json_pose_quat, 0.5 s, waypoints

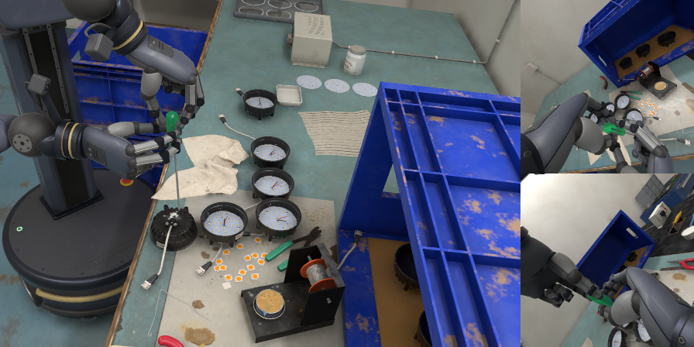R 598 -28 255, 17 98 0, 98 -17 0, 14, tips 15 32 124, 24 61 125, 6 62 124, -10 43 56, -22 41 51. L 600 -23 284, 0 0 -100, -53 -85 0, 16, tips 16 -29 124, 26 -57 125, 6 -62 125, -9 -40 60, -21 -39 54. Camera 1139 -360 743, -52 53 -67, 65 75 9
{"right": {"position": [0.598, -0.028, 0.255], "rotation": [0.455, -0.541, -0.455, -0.542], "gripper": 0.014, "thumb": [0.015, 0.032, 0.124], "index": [0.024, 0.061, 0.125], "middle": [0.006, 0.062, 0.124], "ring": [-0.010, 0.043, 0.056], "little": [-0.022, 0.041, 0.051]}, "left": {"position": [0.600, -0.023, 0.284], "rotation": [0.000, -0.962, 0.273, 0.000], "gripper": 0.016, "thumb": [0.016, -0.029, 0.124], "index": [0.026, -0.057, 0.125], "middle": [0.006, -0.062, 0.125], "ring": [-0.009, -0.040, 0.060], "little": [-0.021, -0.039, 0.054]}}

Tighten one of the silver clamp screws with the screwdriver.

{"right": {"gripper": 0.000, "thumb": [0.018, 0.056, 0.115], "index": [0.022, 0.049, 0.120], "middle": [0.006, 0.051, 0.120], "ring": [-0.010, 0.043, 0.055], "little": [-0.021, 0.041, 0.052]}, "left": {"position": [0.599, -0.023, 0.284], "gripper": 0.022, "thumb": [0.015, -0.028, 0.124], "index": [0.024, -0.062, 0.125], "middle": [0.006, -0.063, 0.125], "ring": [-0.010, -0.040, 0.064], "little": [-0.021, -0.039, 0.058]}}
